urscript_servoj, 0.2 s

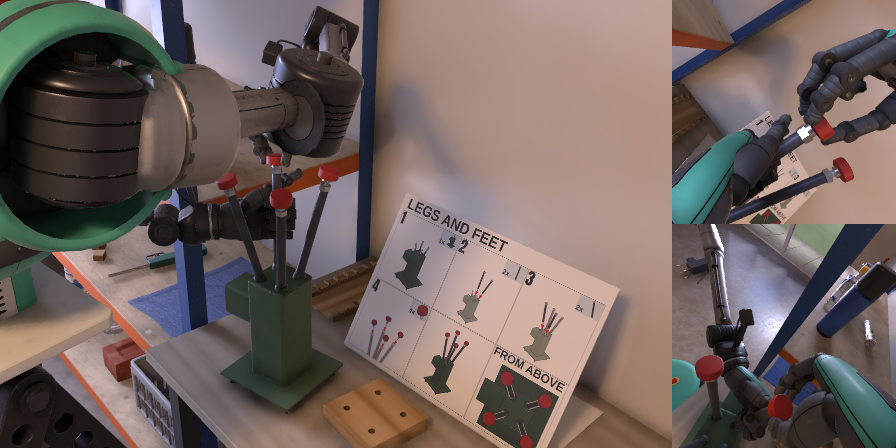R joints 78 0 -77 44 99 -76 -47, 513 83 389, -15 -15 -98, -1 99 -15, 23, tips 15 27 124, 24 65 124, 6 66 124, -10 40 62, -21 40 56. L joints 27 36 -66 81 52 25 96, 508 19 316, 23 -96 15, -96 -20 19, 0, tips 63 -98 78, 23 -43 56, 5 -45 53, -12 -44 53, -28 -41 59. Torso joints 437. Base. Camera -283 -741 897, 66 58 -48, 66 -75 1
servoj([1.3528, 0.0033, -1.3514, 0.7756, 1.7199, -1.3284, -0.8269]) # right
rq_move(194) # right
set_thumb([0.015, 0.027, 0.124]) # right
set_index([0.024, 0.065, 0.124]) # right
set_middle([0.006, 0.066, 0.124]) # right
set_ring([-0.010, 0.040, 0.062]) # right
set_little([-0.021, 0.040, 0.056]) # right
servoj([0.4725, 0.6253, -1.1474, 1.4102, 0.9017, 0.4287, 1.6800]) # left
rq_move(255) # left
set_thumb([0.063, -0.098, 0.078]) # left
set_index([0.023, -0.043, 0.056]) # left
set_middle([0.005, -0.045, 0.053]) # left
set_ring([-0.012, -0.044, 0.053]) # left
set_little([-0.028, -0.041, 0.059]) # left
set_torso([0.437])
set_base([0.000, 0.000, 0.0000])

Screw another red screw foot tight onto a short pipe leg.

servoj([1.3647, 0.1475, -1.4301, 1.0970, 1.5328, -1.1509, -0.2694]) # right
rq_move(234) # right
set_thumb([0.018, 0.054, 0.114]) # right
set_index([0.022, 0.054, 0.121]) # right
set_middle([0.006, 0.053, 0.120]) # right
set_ring([-0.010, 0.040, 0.059]) # right
set_little([-0.021, 0.040, 0.054]) # right
servoj([0.4539, 0.6277, -1.1234, 1.4327, 0.9148, 0.3935, 1.6373]) # left
set_thumb([0.065, -0.095, 0.080]) # left
set_index([0.023, -0.045, 0.056]) # left
set_middle([0.005, -0.047, 0.053]) # left
set_ring([-0.013, -0.045, 0.050]) # left
set_little([-0.028, -0.041, 0.057]) # left
set_base([0.000, 0.000, 0.0003])
